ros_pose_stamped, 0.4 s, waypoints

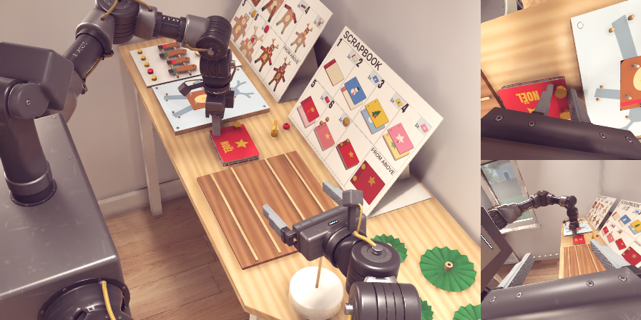R 460 -103 320, -3 98 -19, 100 4 3, 110. L 544 461 33, 0 0 -100, 50 87 0, 30. Camera 60 -712 1078, 31 66 -68, 91 -42 1
right_pose: {position: {x: 0.4605, y: -0.1033, z: 0.3199}, orientation: {x: -0.528, y: -0.561, z: -0.450, w: 0.451}}
right_gripper: {position: 0.1100}
left_pose: {position: {x: 0.5442, y: 0.4608, z: 0.0330}, orientation: {x: -0.259, y: -0.966, z: 0.000, w: 0.000}}
left_gripper: {position: 0.0302}

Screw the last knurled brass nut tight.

right_pose: {position: {x: 0.4603, y: -0.1037, z: 0.3199}, orientation: {x: -0.528, y: -0.562, z: -0.450, w: 0.451}}
left_pose: {position: {x: 0.5438, y: 0.4613, z: 0.0328}, orientation: {x: -0.253, y: -0.967, z: 0.000, w: 0.000}}
left_gripper: {position: 0.0182}
